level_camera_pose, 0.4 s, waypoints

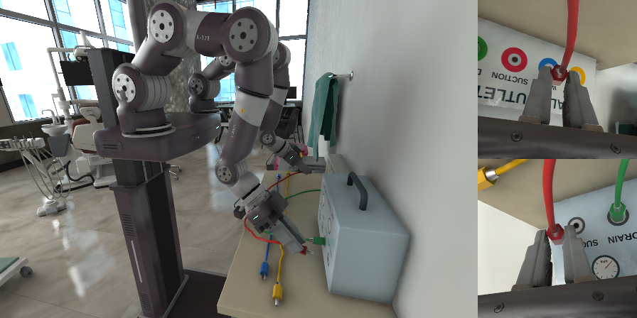R 120 341 395, 64 68 -36, 48 1 88, 18. L 266 335 821, 74 67 7, -10 0 100, 18. Base. Camera 428, -1 33 95, 100 3 0
R530585349564568464548501588018 L566584455574567507490500600018 B500500500

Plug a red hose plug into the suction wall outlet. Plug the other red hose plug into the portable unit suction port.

R533585349568568473537501593000 L573586446573567487517501598000
